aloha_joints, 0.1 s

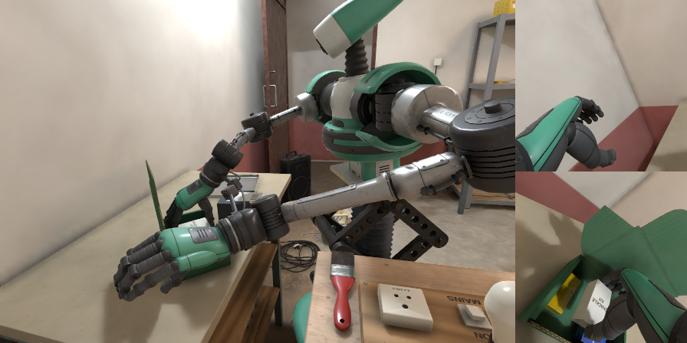R joints 80 -1 -86 75 34 -81 55, 546 126 93, 9 -25 -97, 95 32 0, 76, tips 15 0 125, 21 90 125, 4 92 125, -12 89 122, -27 88 110. L joints 92 86 -109 114 -18 -48 127, 576 431 167, 70 7 -71, -62 -44 -65, 62, tips 15 -8 124, 21 -85 125, 3 -85 125, -12 -86 121, -28 -88 109. Torso joints 241. Base. Camera 425 812 456, -9 -95 -31, -99 11 -6
[1.602, 1.500, -1.909, 1.983, -0.307, -0.842, 2.217, 0.65, 0.015, -0.008, 0.124, 0.021, -0.085, 0.125, 0.003, -0.085, 0.125, -0.012, -0.086, 0.121, -0.028, -0.088, 0.109, 1.403, -0.024, -1.500, 1.305, 0.586, -1.410, 0.963, 0.79, 0.015, 0.000, 0.125, 0.021, 0.090, 0.125, 0.004, 0.092, 0.125, -0.012, 0.089, 0.122, -0.027, 0.088, 0.110, 0.241, 0.000, 0.000, 0.000]

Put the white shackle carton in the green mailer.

[1.603, 1.501, -1.908, 1.983, -0.307, -0.841, 2.217, 0.65, 0.015, -0.008, 0.124, 0.021, -0.085, 0.125, 0.004, -0.085, 0.125, -0.012, -0.086, 0.121, -0.028, -0.088, 0.109, 1.348, -0.042, -1.534, 1.252, 0.537, -1.360, 0.990, 0.64, 0.015, 0.010, 0.125, 0.021, 0.084, 0.126, 0.004, 0.090, 0.125, -0.013, 0.088, 0.122, -0.027, 0.089, 0.110, 0.241, 0.000, 0.000, -0.001]
